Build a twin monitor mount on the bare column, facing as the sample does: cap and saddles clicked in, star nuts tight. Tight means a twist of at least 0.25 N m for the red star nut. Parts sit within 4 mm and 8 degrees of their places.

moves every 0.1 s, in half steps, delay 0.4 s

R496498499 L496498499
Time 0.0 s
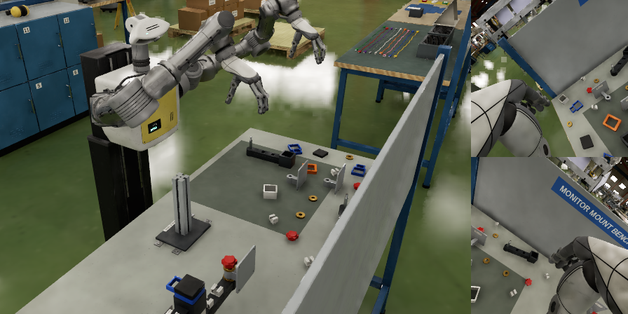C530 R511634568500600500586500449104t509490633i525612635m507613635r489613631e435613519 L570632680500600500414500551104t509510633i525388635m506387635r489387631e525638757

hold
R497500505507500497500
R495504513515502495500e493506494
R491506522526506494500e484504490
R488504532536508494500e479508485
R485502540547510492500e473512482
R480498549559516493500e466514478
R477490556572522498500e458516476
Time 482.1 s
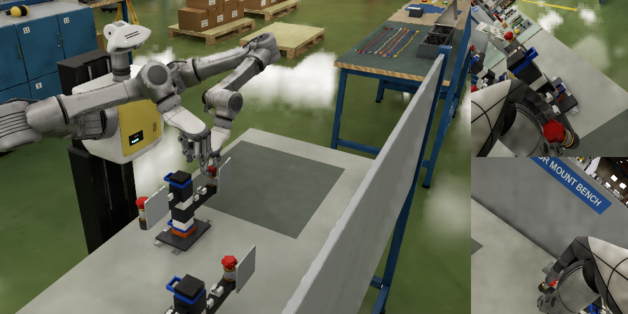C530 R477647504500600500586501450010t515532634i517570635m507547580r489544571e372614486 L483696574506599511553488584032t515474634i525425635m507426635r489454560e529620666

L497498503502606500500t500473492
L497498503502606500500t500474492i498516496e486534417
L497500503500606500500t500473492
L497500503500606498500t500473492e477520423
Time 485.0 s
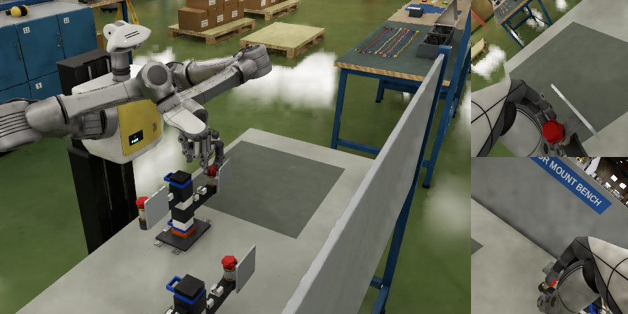C530 R477647504500600500586501450010t515532634i517570635m507547580r489544571e372614486 L482696574491598483452481414038t514476634i526421636m507422636r489454560e518620630

L495498503494396501500e508486528
L494498501494396499500r500500502
L494498499496396499500e501476529
L496498499498396501500
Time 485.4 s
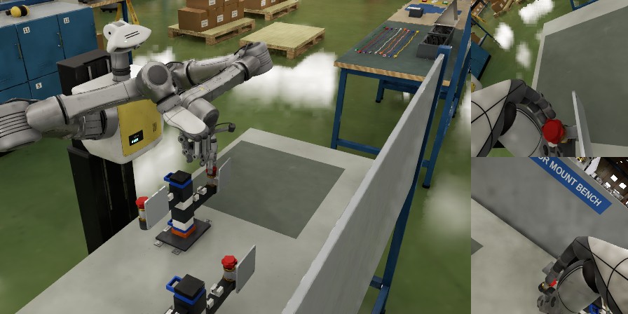C530 R477647504500600500586501450010t515532634i517570635m507547580r489544571e372614486 L482696574508596475523473406045t514480634i526418636m507418635r489456568e520617635

L499498498500396502500e499474531
L500498498499396504500e495468532
L500498498499396506500e491460537
L502498499496396507500
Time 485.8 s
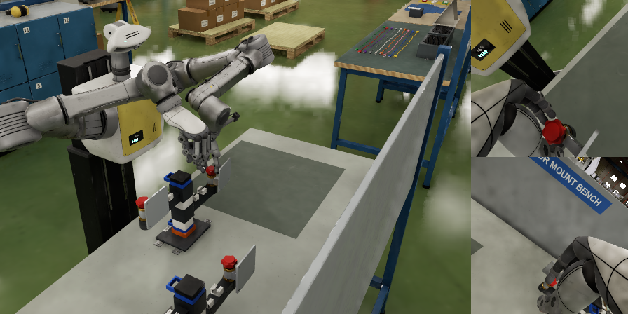C530 R477647504500600500586501450010t515532634i517570635m507547580r489544571e372614486 L482696574524596483577470444045t514480634i526418636m507419636r489456571e520613640

L504498499494396507500e470438534
L504498501492396508500e442412519
L501498502490400508500
L501498504490418506500e375386465
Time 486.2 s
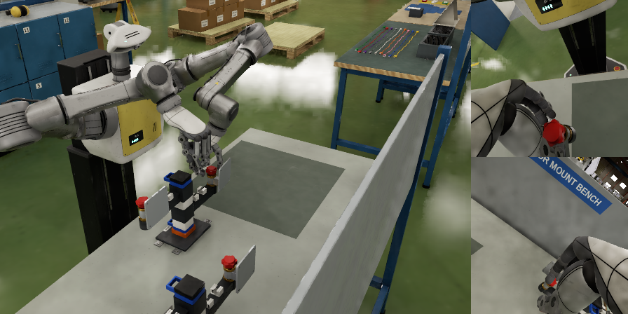C530 R477647504500600500586501450010t515532634i517570635m507547580r489544571e372614486 L482696574526596508593473526045t514480634i526418636m507419636r489456571e517602649

L501496506493438503500
L503496505496466499500
hold
hold
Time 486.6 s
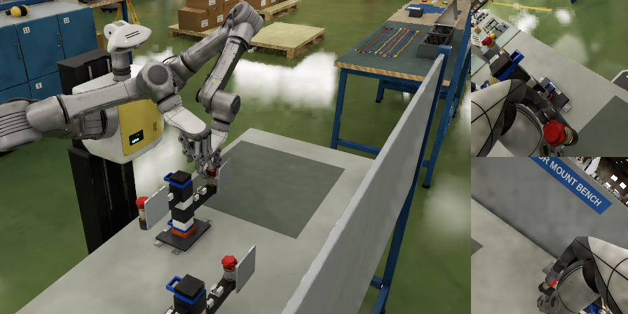C530 R477647504499600500586501450010t515532634i517570635m507547580r489544571e372614486 L482696573512598517556479580045t514480634i526418636m507419636r489456571e506586651

hold
hold
hold
L495498503
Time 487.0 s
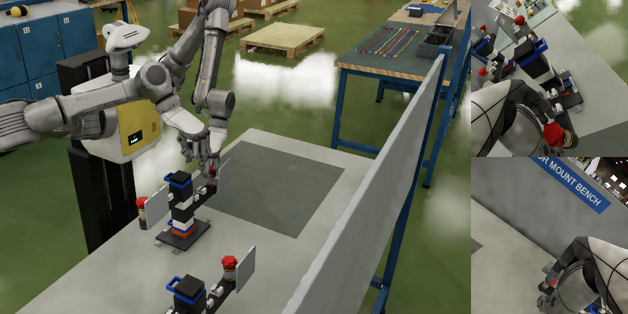C530 R476647504500600500586501450010t515532634i517570635m507547580r489544571e372614486 L482696574505599516531483594045t514480634i526418636m507419636r489456571e486573643

hold
hold
hold
hold
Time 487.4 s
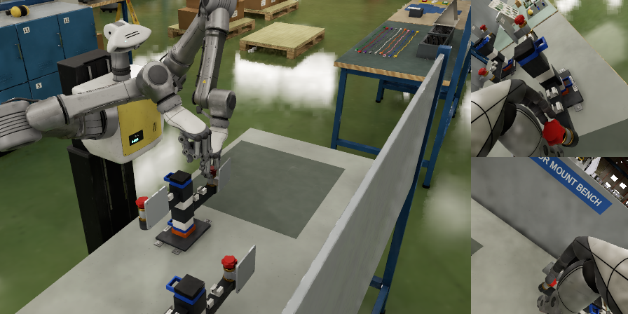C530 R477647504500600500586501450010t515532634i517570635m507547580r489544571e372614486 L482696574506599516531483593045t514480634i526418636m507419636r489456571e486573643

L498498501t501497500i500505500m500504500
Lt501495500i500506500m500505500
L500498502500504500500i500506500m500505500
L499498504500508500500t500501500i500507500m500506500
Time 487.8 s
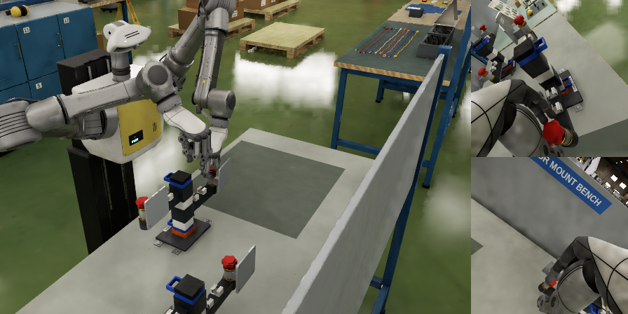C530 R477647504499600500586501450010t515532634i517570635m507547580r489544571e372614486 L482696574506598516531483593045t514480634i526418636m507419636r489456571e485573643

L497500503500520500500t500501500i500507500m500506500
L495500503500536500500t500498499i500502499m500501499
L499500504500558500500t501486498i499504498m500504498r500500499e644614560
L501500506500578500500t502475494i499508497m500508496r500500497
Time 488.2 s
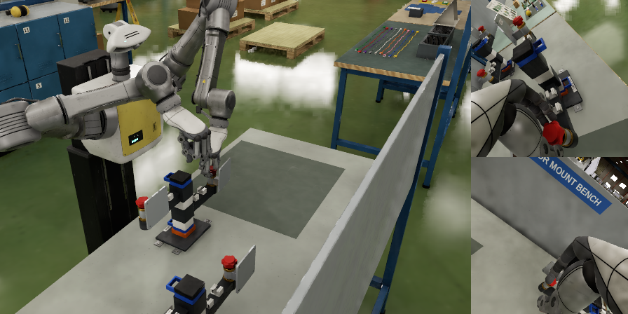C530 R477647504500600500586501450010t515532634i517570635m507547580r489544571e372614486 L482696574506598516534483592036t514477634i526425636m507424636r489456571e488574644

L501498504500596502500t503469491i498512496m499512495e611642518
L499500504500606502500t503471492i498513496m499513495r500500497
L495500503500610502500t502473492i498515496m499515495r500500497e542596460
L495500503501612502500t502473492r500500497
